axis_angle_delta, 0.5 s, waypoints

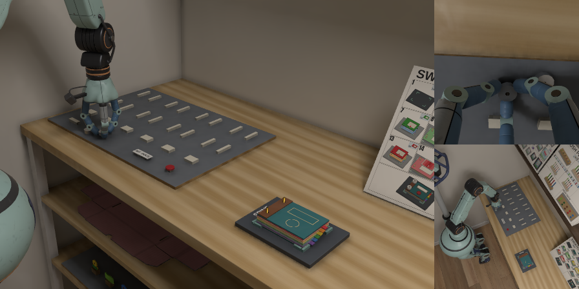R 370 162 29, 0 0 -100, 42 91 0, 20, tips 0 -16 146, 16 9 146, -16 10 146. Base. Camera -264 -878 580, 64 62 -44, 70 -71 2

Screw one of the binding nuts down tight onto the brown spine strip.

position: 0.2 -4.3 4.2; rotation: 0.01 -0.02 1.00 4.0; gripper: 0.5; thumb: 0.0 0.6 -0.3; index: -0.8 -0.4 -0.4; middle: 0.7 -0.4 -0.3
